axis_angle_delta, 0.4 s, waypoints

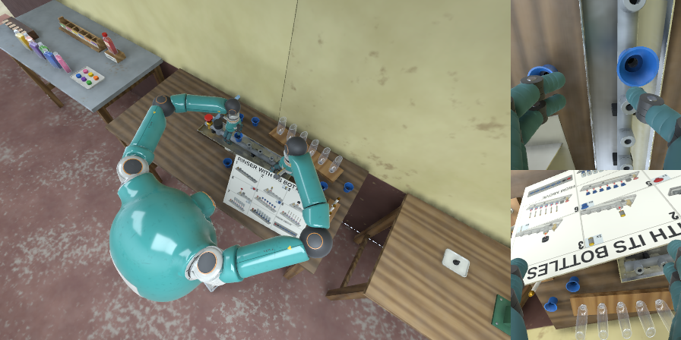R 467 -171 313, 0 0 -100, 0 100 0, 126, tips 0 -75 146, 12 74 147, -12 74 147. L 533 233 144, -1 3 -100, 100 7 -1, 57, tips 0 38 145, 12 -36 147, -12 -37 147. Base. Camera 38 -390 1219, 36 33 -88, 71 -70 3

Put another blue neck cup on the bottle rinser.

right position: 0.0 0.0 0.1; rotation: -0.28 -0.92 0.26 0.1
left position: -7.5 -3.0 -4.6; rotation: 0.24 0.97 0.06 0.7; gripper: 5.7; thumb: 0.0 0.0 0.0; index: 0.0 0.0 0.0; middle: 0.0 0.0 0.0
base: 0.0 0.0 0.0
